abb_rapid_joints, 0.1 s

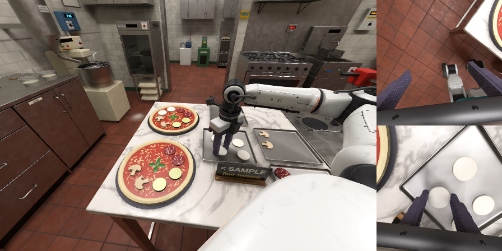R joints 79 84 -79 120 -91 91 38, 355 -390 24, 0 0 -100, -4 -100 0, 50. L joints 137 49 -111 113 123 -93 60, 369 213 211, 0 0 -100, 0 -100 0, 128. Torso joints 362. Base. Head -37 38. Camera 139 -53 444, 63 -48 -61, -61 -80 0
T_ROB_R: MoveAbsJ [78.8,84.4,-79.0,120.1,-91.1,90.5,38.0], vmax, fine, tool0;
T_ROB_R: g_MoveTo 50.0;
T_ROB_L: MoveAbsJ [137.1,48.9,-111.1,113.3,123.5,-93.3,59.6], vmax, fine, tool0;
T_ROB_L: g_MoveTo 128.0;
Set_torso [362.5];
Set_base [0.0,0.0,0.0];
Set_head [-37.3,37.8];

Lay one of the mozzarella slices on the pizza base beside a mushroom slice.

T_ROB_R: MoveAbsJ [81.7,81.3,-76.3,119.3,-88.5,95.5,40.4], vmax, fine, tool0;
T_ROB_R: g_MoveTo 49.0;
T_ROB_L: MoveAbsJ [137.1,48.9,-111.2,113.2,123.4,-93.3,59.5], vmax, fine, tool0;
Set_base [-0.1,0.0,0.0];
